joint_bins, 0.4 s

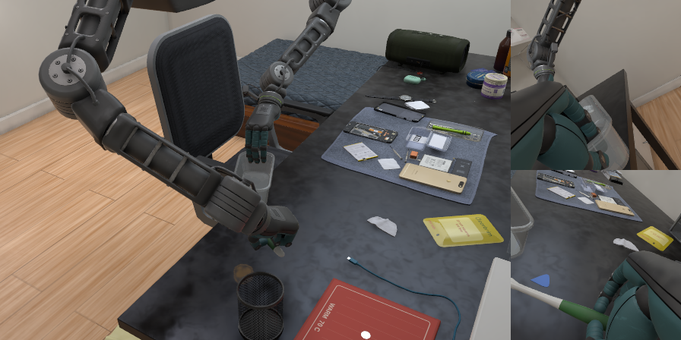R joints 6 58 -25 76 -75 62 111, 417 -415 806, -19 15 -97, 57 82 2, 3, tips 18 34 106, 19 58 108, 6 45 64, -11 43 57. L joints 51 19 -111 103 -6 -21 57, 261 -166 834, 7 -37 -93, -14 92 -37, 0, tips 16 -39 124, 20 -54 125, 4 -51 125, -12 -50 122. Torso joints 444. Base. Camera 725 -1093 1467, -37 75 -54, 90 43 -2

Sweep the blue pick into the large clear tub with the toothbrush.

64 163 160 196 130 55 120 0 128 128 128 128 128 128 128 128 128 128 128 128 74 135 133 151 77 85 131 0 128 128 128 128 128 128 128 128 128 128 128 128 128 128 128 128
